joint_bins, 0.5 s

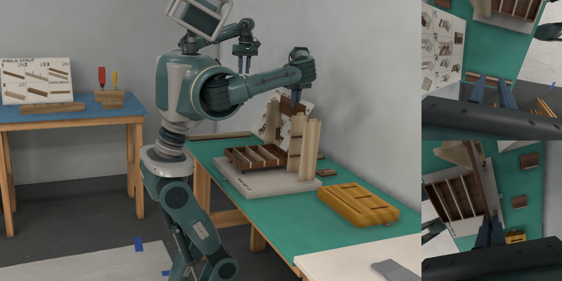R joints 103 5 -94 70 -76 92 -25, 500 23 299, 0 0 -100, 100 -1 0, 5. L joints 115 66 -88 105 -73 111 -49, 400 330 390, 0 0 -100, -100 2 0, 24. Torso joints 407. Base. Camera -489 -1543 744, 35 88 -32, 93 -35 3

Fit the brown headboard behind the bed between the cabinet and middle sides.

110 130 117 135 115 109 132 0 128 128 128 128 128 128 128 55 128 128 128 128
